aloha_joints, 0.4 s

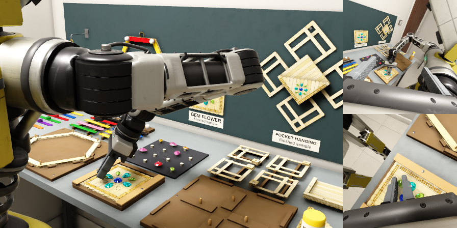R joints 89 36 -118 115 -75 43 -57, 298 -35 845, -28 45 -85, 85 52 0, 11. L joints 10 51 62 134 -37 92 0, 208 249 1233, 30 -93 -22, -94 -33 12, 110. Torso joints 412. Base. Camera -388 -503 1288, 88 35 -32, 37 -93 2
[0.179, 0.893, 1.075, 2.337, -0.643, 1.598, 0.003, 1.00, 1.552, 0.621, -2.062, 2.002, -1.302, 0.747, -0.992, 0.10, 0.412, 0.000, 0.000, 0.000]

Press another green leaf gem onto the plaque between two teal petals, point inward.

[0.179, 0.893, 1.075, 2.337, -0.643, 1.598, 0.003, 1.00, 1.523, 0.610, -2.075, 1.983, -1.327, 0.726, -0.994, 0.07, 0.412, 0.000, 0.000, 0.000]
